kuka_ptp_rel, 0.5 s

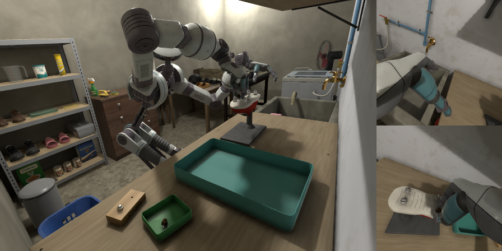R joints 4 132 49 128 87 -85 109, 631 -234 224, 1 3 -100, 76 -65 -1, 11, tips 22 36 154, 23 80 155, 9 54 92. L joints 80 33 -7 113 55 -88 61, 796 208 222, 19 -71 -68, -97 -23 -3, 119, tips 21 13 152, 30 -130 154, 6 -130 154. Torso joints 289. Camera 648 -1241 467, -27 89 -37, 96 25 -8

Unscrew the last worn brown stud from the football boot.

R: PTP_REL {A1 -3.15, A2 12.15, A3 -2.64, A4 -12.06, A5 21.83, A6 -14.21, A7 37.79}
R: GRIP(3.7)
R: SET_thumb({thumb_x 0.0, thumb_y 5.5, thumb_z 0.0})
R: SET_index({index_x 0.7, index_y -4.3, index_z 0.1})
L: PTP_REL {A1 0.31, A2 -0.03, A3 -0.13, A4 0.17, A5 -0.06, A6 -0.23, A7 0.23}
SET_torso({t1 -1.3})
